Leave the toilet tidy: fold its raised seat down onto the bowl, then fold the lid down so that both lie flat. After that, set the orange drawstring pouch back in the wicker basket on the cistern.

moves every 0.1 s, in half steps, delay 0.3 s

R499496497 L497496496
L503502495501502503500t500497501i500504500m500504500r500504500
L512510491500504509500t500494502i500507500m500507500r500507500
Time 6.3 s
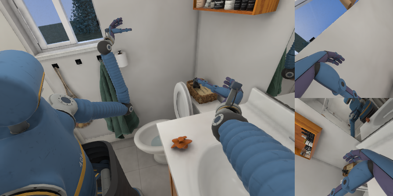C536 R555571366476490597592529526116t515473639i523611642m506611642r489611637e519527199 L458530514586483547550540423116t515527639i523389642m506389642r489389637e432671463

R496498498 L522524485500508516500t500491502i500510500m500510500r500510500
L532536479498514524500t500490501i500510500m500511500r500510500
L541546474498518529500t500491503i500511500m500511500r500511500
L546548470498518533500t500491501i500511500m500511500r500511500
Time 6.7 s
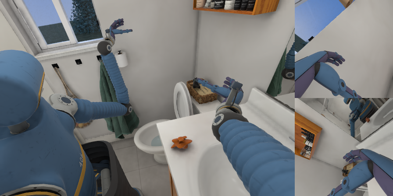C536 R555571366476491597592529526116t515473639i523611642m506611642r489611637e519527199 L461534513589488545545543422110t515521641i523396642m506396642r490396637e429673463

L548552469499518536500t500489500i500511500m500511500r500511500e445512513
R499496497 L551554469502520535500t500488500i500511500m500511500r500511500e444508515
L553556469502520535500t500496499i500511500m500511500r500511500e450508512
L553558469502520535500t500496500i500505500m500505500r500505500e456506510
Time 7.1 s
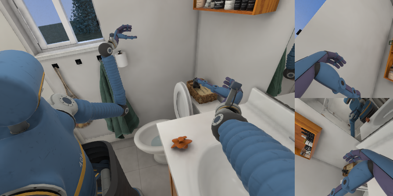C536 R555572366476491597592529526116t515473639i523611642m506611642r489611637e519527199 L471546507594510534525549417082t515508643i523410642m506410642r490410637e419675466

L556556469504522534500t500496498i500504500m500504500r500504500
L557558467504522534500t500493499m500501500
L558560468505522532500i500501500
L558560468508522532500t500499500i500501500m500501500
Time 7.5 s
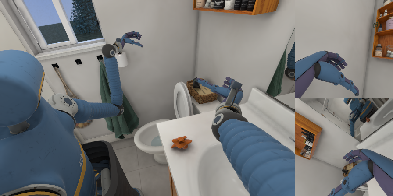C536 R555571366476491597592529526116t515473639i523611642m506611642r489611637e519527199 L483560500592533520499554416067t515502643i523420642m506420642r490419637e409676468

L561562467510522533500t500494501i500504499m500502499
L561562467511522531500t500498500i501500500m500501500
L561564467512522529500t500496501i500501500
L562564465513522530500t500501500i500498501m500499501
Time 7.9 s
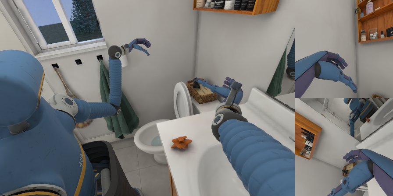C536 R555571366476491597592529526116t515473639i523611642m506611642r489611637e519527199 L495575493584554509473555421061t515498643i523422642m506422642r490421637e402676471

L564566466514524528500m500499500
L562564465515524526500
L563566464515524526500
L565566464518526526500
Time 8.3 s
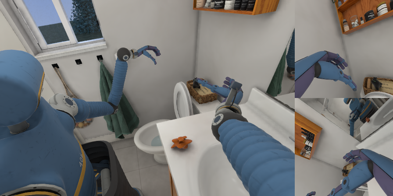C536 R555571366476491597592529526116t515473639i523611642m506611642r489611637e519527199 L508591486571570502449554433059t515496644i523422643m506421642r490421637e398673473

L564566466519526524500
L564566466519526524500
L564566466518526521500
L563566464519526519500
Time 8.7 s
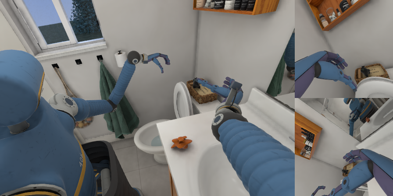C536 R555571366476491597592529526116t515473639i523611642m506611642r489611637e519527199 L521607479556583500428549450060t515496643i523421643m506421642r490421637e397670476

L559564466520524518500
L553556469519524515500
L541542474514518512500
L528528481509512509500
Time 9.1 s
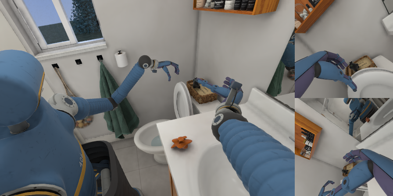C536 R555571366476491597592529526116t515473639i523611642m506611642r489611637e519527199 L534622473543590503414542472060t515496643i523421643m506421642r490421637e401667478

L516514488506508506500
L507504495
hold
hold
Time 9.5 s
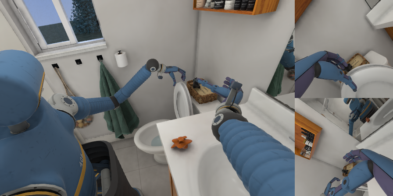C536 R555571366476491597592529526116t515473639i523611642m506611642r489611637e519527199 L540630469537593506409537484060t515496643i523421643m506421642r490421637e405665478

hold
hold
hold
L497492496
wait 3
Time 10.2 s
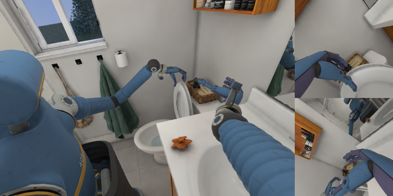C536 R555571366476491597592529526116t515473639i523611642m506611642r489611637e519527199 L541630469537593506408537484060t515496643i523421643m506421642r490421637e405665478

L489510503
L482524508
L480534512500498500500
L483536511
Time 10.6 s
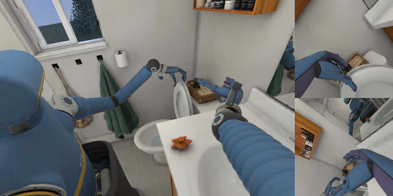C536 R555571366476491597592529526116t515473639i523611642m506611642r489611637e519527199 L541630469537593506409537484060t515496643i523421643m506421642r490421637e404665478

L490532506
L496524500
L493510496
L488506496
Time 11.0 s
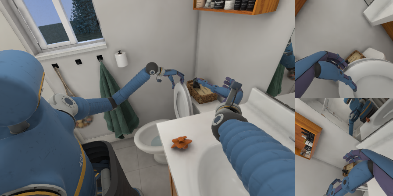C536 R555571366476491597592529526116t515473639i523611642m506611642r489611637e519527199 L537637472537593506409537484060t515496643i523421643m506421642r490421637e397669477

L482504495
L479504493m500503501
L475504491i500500499
L477502492m501504502
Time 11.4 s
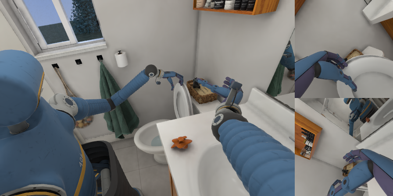C536 R555571366476491597592529526116t515473639i523611642m506611642r489611637e520527199 L535639472538592507409538484062t515496643i523421643m506419641r490421637e394669477

L485492494m501505501
L499482497
L521480500
L535486503m500499500
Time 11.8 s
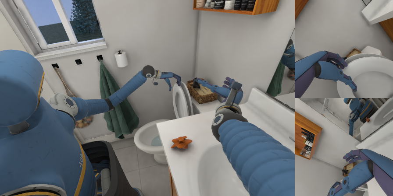C536 R555571366476491597592529526116t515473639i523611642m506611642r489611637e519527199 L531639471538592507409538484061t515496643i523421642m506420642r490421637e390669478

L527504501m500498500
L513516500
L503522499
L498518499
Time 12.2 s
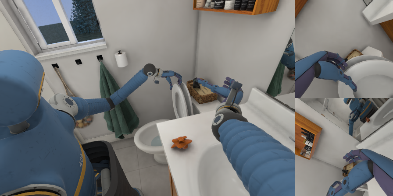C536 R555571366476491597592529526116t515473639i523611642m506611642r489611637e519527199 L536637471537593507409537484060t515496643i523421642m506423643r490421637e396668478

L498510499
hold
hold
L499496497
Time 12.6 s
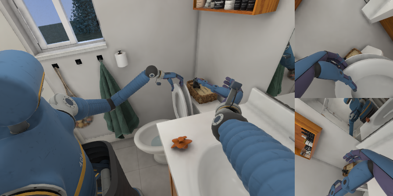C536 R555571366476491597592529526116t515473639i523611642m506611642r489611637e519527199 L536642472537593507409537484060t515496643i523421642m507421643r490421637e394670477

hold
L488496496m499499500
L473494492m499499499
L449494489e460508499
L426498485
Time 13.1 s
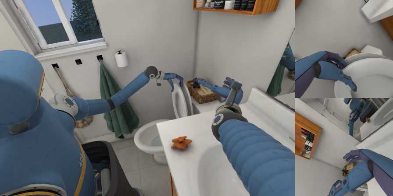C536 R555571366476491597592529526116t515473639i523611642m506611642r489611637e519527199 L536642471537593507409537484060t515496643i523421642m506421643r490421637e394670477

L408504482
L397510481501500498500
L393518479500500496500e399542459
L396526478500500491500e417592410
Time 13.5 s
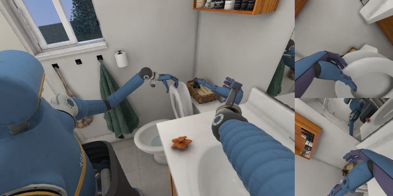C536 R555571366476491597592529526116t515473639i523611642m506611642r489611637e519527199 L522643469537593507409538484061t515496643i523421642m506420642r490421637e380671477

L400536480502500488500e413600387
L405542483504498484500
L407548484505498482500
L409556483504498484500t500498500
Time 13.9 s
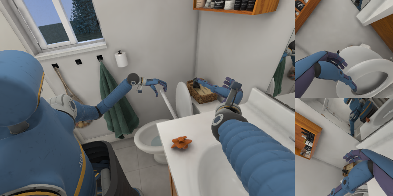C536 R555571366476491597592529526116t515473639i523611642m506611642r489611637e519528199 L500648465543590507412544484061t515496643i523421642m506420642r490421637e359685462

L411564484502498488500
L415570484501496494500t500497500
L422576485e398506395
L426580485
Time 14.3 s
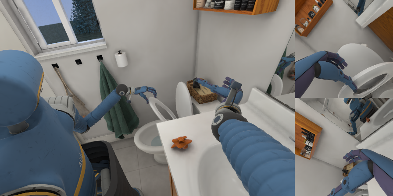C536 R555571366476491597592529526116t515473639i523611642m506611642r489611637e520527199 L482660462553584510418554484062t515498643i523421642m506420642r490421637e333694438

L430586487499498502500
L436588488t500498500
L440592488500496500500
L445596488
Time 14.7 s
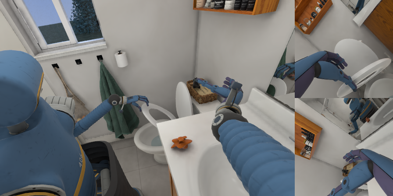C536 R555571366476491597592529526116t515473639i523611642m506611642r489611637e520528199 L465676459553584511418555483061t515497643i523421642m506420642r490421637e311692417

L448600490
L455602491500498500500e449468452
L461606492
L467606494501496498500t500496501
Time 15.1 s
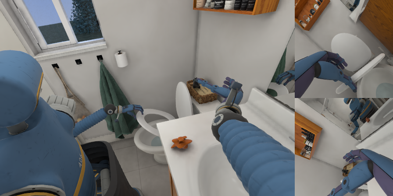C536 R555571366476490597592529526116t515473639i523611642m506611642r489611637e520528199 L453696457553584512418554481062t514498643i523421642m506420642r490421637e294684403

L472608494t500494501
L478610495
L483610498500498500500t501491501
L488608498t501490502
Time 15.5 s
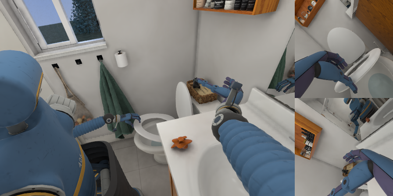C536 R555571366476491597592529526116t515473639i523611642m506611642r489611637e520528199 L445718455553584514419554480065t514501642i523421642m506420642r490421637e286678398

L495602497499498497500t501489502
L501586498t501488502
L503566499t501487502
L506542501t501486502
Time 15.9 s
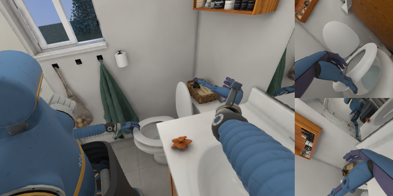C536 R555571366476491597592529526116t515473639i523611642m506611642r489611637e520528199 L441741455552584514419554478065t515501642i523421642m506420642r490421637e284673405

L507524499t501486502
L509514500t501485502
L509514500t501485502
L511512501t501485502
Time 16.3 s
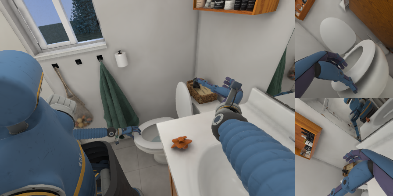C536 R555571366476491597592529526116t515473639i523611642m506611642r489611637e520528199 L440751455553584514419554478064t515500643i523421642m506420642r490421637e286672412

L511510501t501484502
Lt501483502
hold
Lt501483502
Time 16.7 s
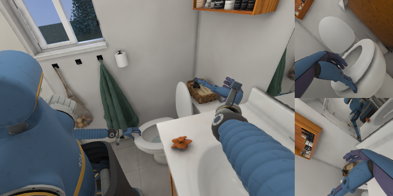C536 R555571366476491597592529526116t515473639i523611642m506611642r489611637e520528199 L440755455552584514419554478064t515499643i523421642m506420642r490421637e287672414

L511498501t501483502
Lt501482502
L498496499
L482496495501498498500
L467490494
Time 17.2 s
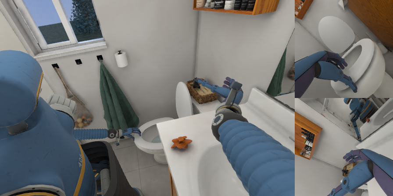C536 R555571366476491597592529526116t515473639i523611642m506611642r489611637e520528199 L440755455552584514419554478062t515498643i523421642m506420642r490421637e287672414

L455480491t499491501
L468454492t499500500
L497424496500502500500t499511499
L525408504t499514498
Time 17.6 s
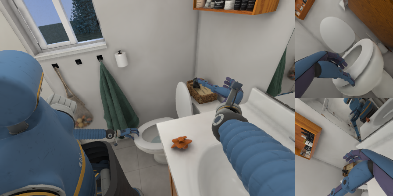C536 R555571366476491597592529525116t515473639i523611642m506611642r489611637e520528199 L434753454552584515419554478046t516482645i523421642m506420642r490421637e282666414

L545406509499500502500e521560423
L558408511501500503500t500506499e545586417
L567410511501502503500e562590440
L568414514500502504500e570582472
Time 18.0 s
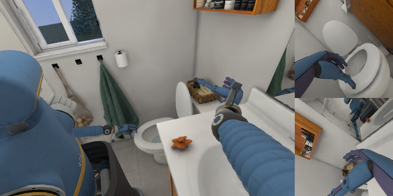C536 R555571366476491597592529526116t515473639i523611642m506611642r489611637e520528199 L437736454552584514419554478058t515493644i523421642m505420642r490421637e281669404

L568414514498502504500e575574495
L569414512498502504500
L570414513
L569414515501502503500
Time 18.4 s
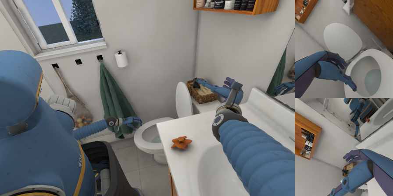C536 R555571366476490597592529526116t515473639i523611642m506611642r489611637e520528199 L451719457549586513417551479060t515496643i523421642m505420642r490421637e295687396

L568412514500502504500
L569414512
L571414511499502502500e597534568
L570416513498502504500e602526576
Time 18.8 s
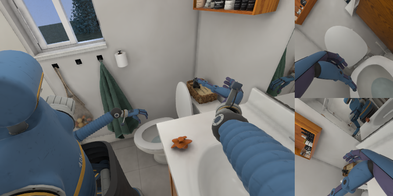C536 R555571366476491597592529526116t515473639i523611642m506611642r489611637e520528199 L466701460547587512415548480060t515496643i523421642m505420642r490421637e312697406

L570416513500502504500
L571416511501502503500
L571416511499502502500
L571416511498502504500
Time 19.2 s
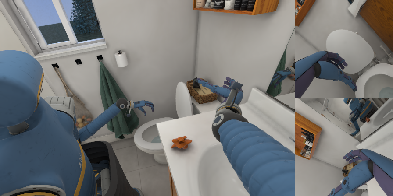C536 R555571366476491597592529526116t515473639i523611642m506611642r489611637e520528199 L481684463545589510413546480060t515496643i523421642m505420642r490421637e333703421

L573416512500502504500e613484581
L574416510501502503500e616478576
L574418510499502502500e613472572
L572418509499502502500e612466570
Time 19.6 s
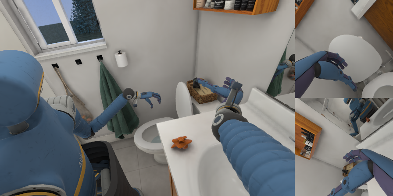C536 R555571366476491597592529526116t515473639i523611642m506611642r489611637e520527199 L496668465542590509412543481060t515496643i523421642m505420642r490421637e355701440

L574416510501502503500e613460564
L574416510500502504500
L574418510
L575420509499502502500
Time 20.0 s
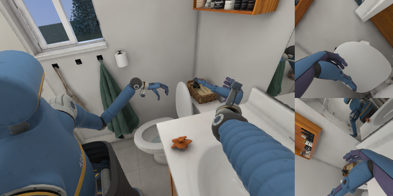C536 R555572366476491597592529526116t515473639i523611642m506611642r489611637e520527199 L512651468540591508411541482060t515496643i523421642m506420642r490421637e379694455

L575422509499502502500
L582436512499502502500
L593458514e599464506
L591486513e582480492
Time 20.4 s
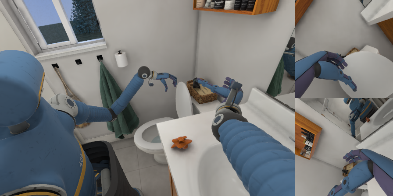C536 R555571366476491597592529526116t515473639i523611642m506611642r489611637e519527199 L528635470537592507409538483060t515496643i523421642m505420642r490421637e402682465

L577510512e557494483
L550530509
L521538502
R496496498 L503538499
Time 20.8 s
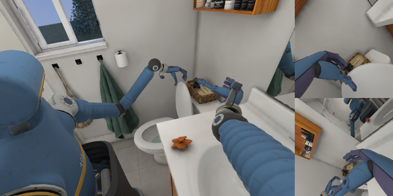C536 R555572366476491597592529526116t515473639i523611642m506611642r489611637e519527199 L547632473537593507409537483060t515496643i523421642m505420642r490421637e418676465

L498532499
L498520499500500500500
hold
hold
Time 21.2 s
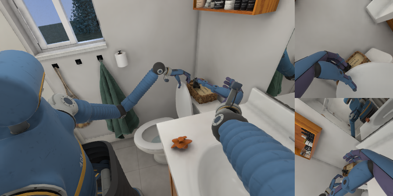C536 R555571366476491597592529525116t515473639i523611642m506611642r489611637e519527199 L550640474537593507409538483060t515496643i523421642m505420642r490421637e417680462

L499496497
hold
L493496496
L478494495
L456494492
L431494488
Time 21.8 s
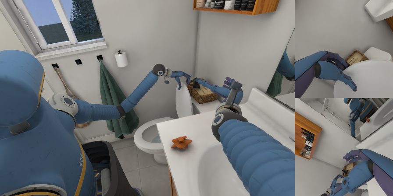C536 R555571366476491597592529526116t515473639i523611642m506611642r489611637e519527199 L550641474537593507409537483060t515496643i523421642m505420642r490421637e416680462

L414494483
L401498481i500501501m501501501e423520499
L395502480m501502501e414524495
L391508480501500498500e405526487
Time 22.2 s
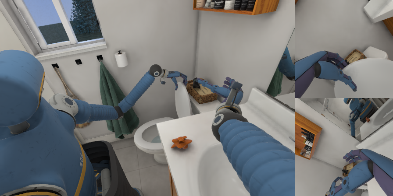C536 R555571366476491597592529526116t515473639i523611642m506611642r489611637e519527199 L539640472537593507409538483061t515496643i523420642m505420642r490421637e405682463

L391514480500500496500e394530477
L392522480501502489500m500500499e386540459
L394530481503502486500e377548438
L397540481502502483500e372550417
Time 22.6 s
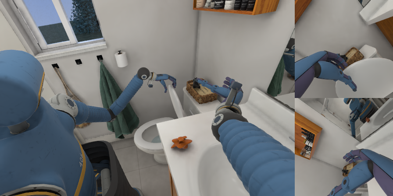C536 R555571366476491597592529526116t515473639i523611642m506611642r489611637e519527199 L517642468539592507410539484060t515496643i523421643m506421643r490421637e385688461

L403544482503504481500e371546403
L408554482503504486500e373536399
R499498497 L412560482502504492500e377522404
L418566483500504496500e383508410
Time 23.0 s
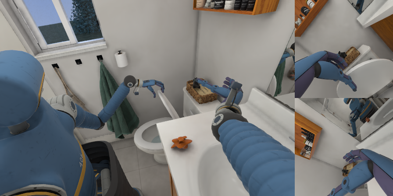C536 R555571366476491597592529526116t515473639i523611642m506611642r489611637e519527199 L496649464549587508414550486060t515496643i523421643m506421642r490421637e357698444

L422572485500504500500t500499500e387498414
L424578484499506502500e394490415
L431582485500506500500e399484418
L434586487500504500500e404478421
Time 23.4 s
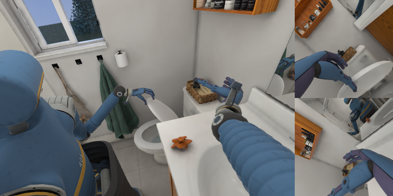C536 R555571366476491597592529526116t515473639i523611642m506611642r489611637e520528199 L478662461555583508417555489061t515497643i523421643m506421642r490421637e332701424

L439590487500504500500t501497500e415472427
L445592488500506500500e424468434
L448596490e433468443
L453600490498504499500t501496500e443470451
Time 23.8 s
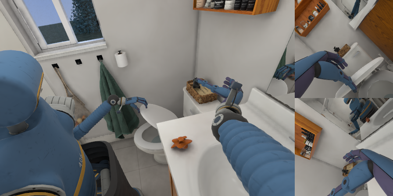C536 R555571366476491597592529526116t515473639i523611642m506611642r489611637e520528199 L463679458554584506417555492062t515499643i523421643m506421642r490421637e311696408

L460602490498506499500t500495501e454472459
L466602491500506500500e467478469
L471606491500504500500t500493501e477486472
R498500499 L474610493498504499500e489496474
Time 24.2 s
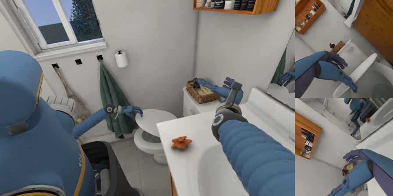C536 R555572366476491597592529526116t515473639i523611642m506611642r489611637e520528199 L451699456554584504416554495063t515499643i523421643m506421642r490421637e297688397

L481606494499506497500t500490501e502506476
L488604493501506498500e515516476
L494600494t500488501e524526477
L500584496e529528479
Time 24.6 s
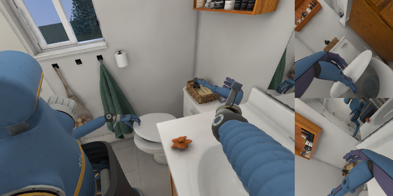C536 R555571366476491597592529526116t515473639i523611642m506611642r489611637e520528199 L444722454554584502416554497065t515501643i523421643m506421642r490421637e293686390

L504566497500502500500t500487501e528526486
L508542498t500487501e524520493
L510526499499502497500
L513516498t499487501
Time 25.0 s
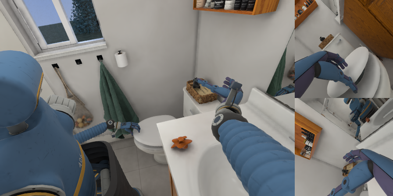C536 R555572366476491597592529526116t515473639i523611642m506611642r489611637e520528199 L441741453554584501416554499063t515499643i523421643m506421642r490421637e296690385

L513514498
L513512498t499486501
L513512498
hold
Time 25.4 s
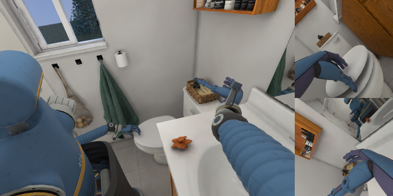C536 R555571366476491597592529526116t515473639i523611642m506611642r489611637e520528199 L440747453554584500416554499062t516499643i523421643m506421642r490421637e298691384

Lt499485501
hold
hold
L497494496t499488501i500497499m500498500r500497500
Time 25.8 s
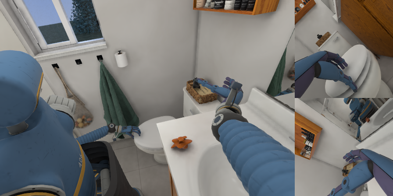C536 R555571366476491597592529526116t515473639i523611642m506611642r489611637e520528199 L440750453554584500416554499062t515498643i523421643m506421642r490421637e299692383

L480492491t498492501i500494499m500494500r500494500
L463486489t499499500i500491499m500491500r500491500
L458474489t499507499i500493500
L476448494t501513498
R498496499 L506420497500502500500t501512498
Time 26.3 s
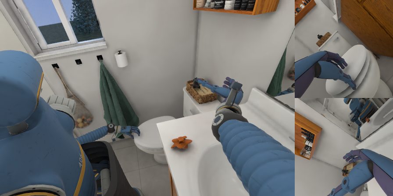C536 R555571366476491597592529526116t515473639i523611642m506611642r489611637e520528199 L437749452554584500416554499057t514490644i523417642m506417642r490416637e296690380

L532408495502506501500
L551408489504508502500
L563410484504510502500
L568414480504510500500
